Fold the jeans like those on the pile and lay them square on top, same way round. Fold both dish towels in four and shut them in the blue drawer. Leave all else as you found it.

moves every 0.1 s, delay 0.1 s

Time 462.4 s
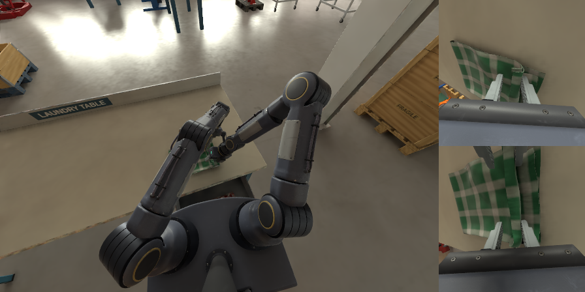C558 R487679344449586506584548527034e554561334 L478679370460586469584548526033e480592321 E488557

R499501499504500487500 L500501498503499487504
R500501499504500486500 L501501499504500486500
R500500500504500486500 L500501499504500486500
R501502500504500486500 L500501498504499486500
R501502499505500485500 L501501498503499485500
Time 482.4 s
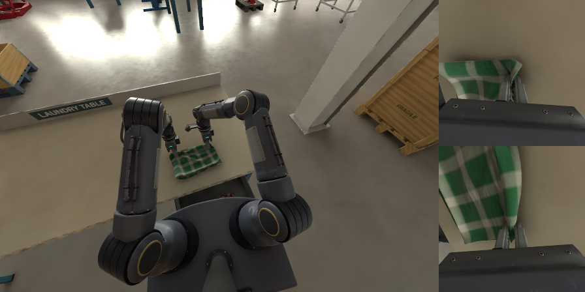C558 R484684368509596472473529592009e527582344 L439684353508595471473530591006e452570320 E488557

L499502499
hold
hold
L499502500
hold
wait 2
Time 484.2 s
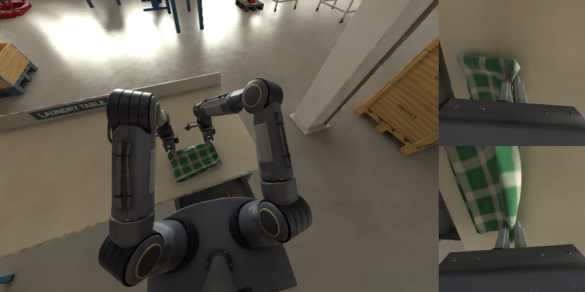C558 R486672362506598480470521593008e533566337 L441672348506598480471521593004e455556309 E488557

R503486491 L502486493503501501500
R503488492502500500500 L502488495
R503492495502500500500 L502492497501500501500
R501496497 L502496497
hold
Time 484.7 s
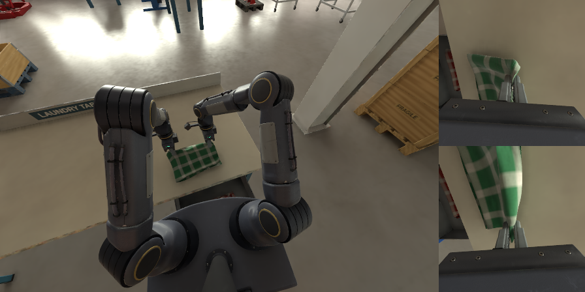C558 R487666360505598483471517594008e535561334 L442666346505598483471517594004e456551305 E488557

R500499499 L500499499
hold
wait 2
R502495496501501500500 L501495497501501500500
R503490493502501501500 L503490494502501500500
R505485489503502501500 L505484490503501500500
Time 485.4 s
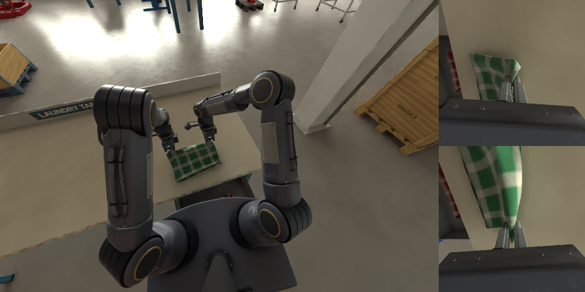C558 R487665358505599484472517594008e537559332 L442665345504599484472517595004e456549303 E488557

R506482487503502501500 L505482488503502501500
R507480486503502501500 L505480489503502501500
R506478487503502501500 L506478490503502500500
R506478488503502500500 L506478491503502500500
R507478489503502500500 L506478491503502501500
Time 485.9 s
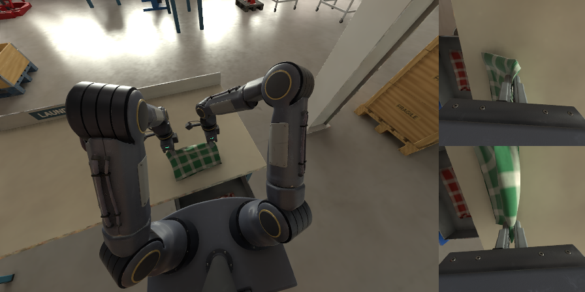C558 R490656353502599489475511596008e542549324 L445655341504599489475511596004e456541292 E488557

R507478489503502501500 L507478492503501501500
R507478490503502501500 L506478493503501501500
R506477491503501501500 L506477494504502501500
R506476492504501500500 L506477494504502501500
R507476492504501500500 L506476494504502501500
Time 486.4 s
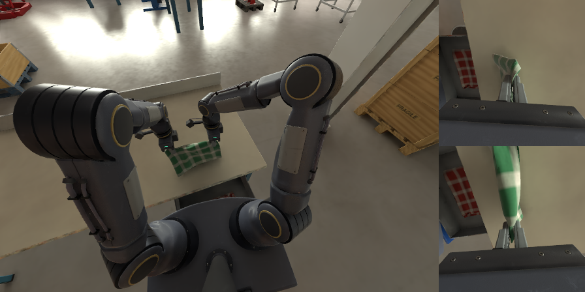C558 R494644348501600495477505597008e548541314 L448644338502600496478505597004e456534280 E488557

R507478493504502501500 L506478495503501501500
R506481494 L505481496503501501500
R504487496502501500500 L504487497
R502493498 L501493498501501500500
hold
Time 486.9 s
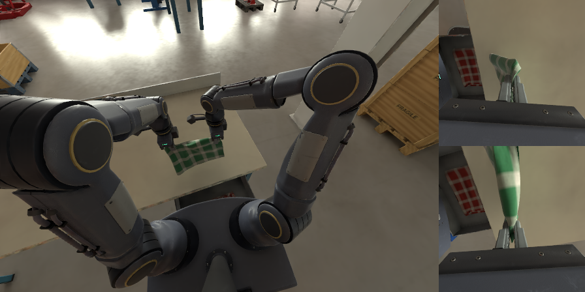C558 R496635346500600500480500598008e552537308 L450635336500600500479500598004e455531272 E488557

hold
hold
hold
hold
B499500500
